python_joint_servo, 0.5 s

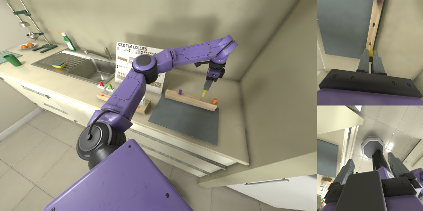R joints 150 63 74 120 79 141 -139, 328 -233 319, 0 0 -100, -57 -82 0, 94. L joints 106 30 83 63 61 119 107, 622 205 172, 0 0 -100, 91 41 0, 12. Torso joints 751. Head 46 50. Camera 104 55 562, 44 47 -77, 72 -69 0
right.servo_j([2.616, 1.099, 1.295, 2.087, 1.370, 2.453, -2.426])
right.gripper.move(0.094)
left.servo_j([1.843, 0.515, 1.450, 1.098, 1.070, 2.079, 1.869])
left.gripper.move(0.012)
torso.move(0.751)
head.move(0.809, 0.872)

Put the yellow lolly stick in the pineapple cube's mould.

right.servo_j([2.616, 1.100, 1.294, 2.087, 1.369, 2.453, -2.428])
left.servo_j([1.904, 0.580, 1.435, 1.166, 1.072, 2.134, 1.842])
left.gripper.move(0.008)
